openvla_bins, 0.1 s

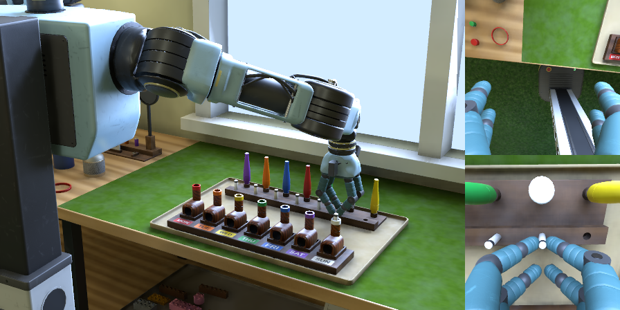R 243 118 1508, 1 94 33, 84 17 -52, 5, tips 19 -11 131, 19 11 131, -19 10 130, -19 -9 130. L -357 -154 1514, 0 94 33, 89 15 -43, 112, tips 19 66 131, 19 -66 131, -19 -66 131, -19 66 131. Base. Camera 1439, -1 -94 -33

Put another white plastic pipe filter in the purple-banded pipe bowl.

128 126 127 128 128 128 0 128 129 128 128 128 128 128 128 128 128 128 128 128 128 128 128 128 128 255 128 128 128 128 128 128 128 128 128 128 128 128 128 128 128
